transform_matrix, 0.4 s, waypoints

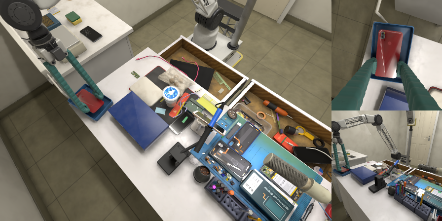R 1020 33 62, 6 16 -99, -98 -20 -9, 64. Camera 1013 578 728, -28 -34 -90, -71 70 -4
matrix: 0.212 -0.975 0.059 1.020 -0.967 -0.201 0.155 0.033 -0.140 -0.090 -0.986 0.062; gripper: 0.064

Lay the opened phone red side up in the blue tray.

matrix: 0.203 -0.977 0.062 1.020 -0.970 -0.192 0.151 0.033 -0.136 -0.091 -0.987 0.042; gripper: 0.055
